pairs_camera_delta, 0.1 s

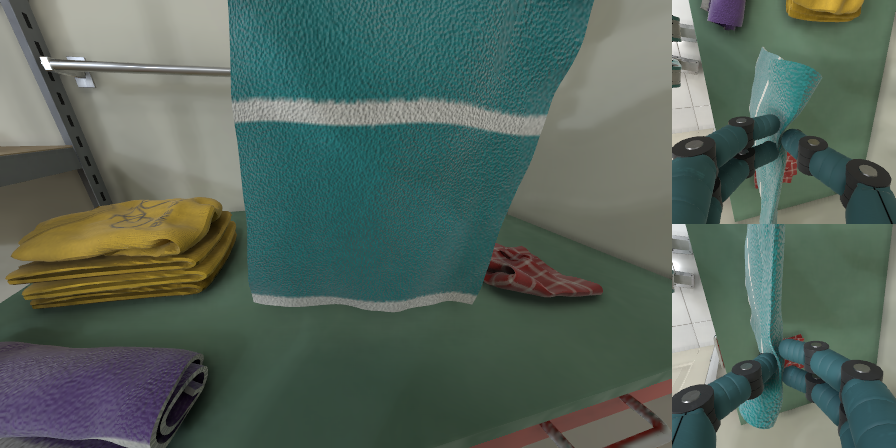R 112 -194 122, -4 76 65, -16 -64 75, 1, tips 0 -13 146, 12 4 146, -12 5 146. L -21 -189 104, -2 77 64, -14 -63 76, 1, tips 0 7 145, 12 -11 146, -12 -11 146. Base. Head 0 24. Camera 1073, 0 -91 -41

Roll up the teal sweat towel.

R: position x=+2 y=+17 z=+9 rotation rx=-0.1 ry=+0.1 rz=-0.2 grip=-1 thumb thumb_x=+0 thumb_y=+11 thumb_z=-5 index index_x=+0 index_y=-8 index_z=-3 middle middle_x=+0 middle_y=-7 middle_z=-3 | L: position x=-2 y=+18 z=+9 rotation rx=+0.4 ry=-0.5 rz=+0.3 grip=-1 thumb thumb_x=+0 thumb_y=-9 thumb_z=-4 index index_x=+0 index_y=+6 index_z=-2 middle middle_x=+0 middle_y=+7 middle_z=-3
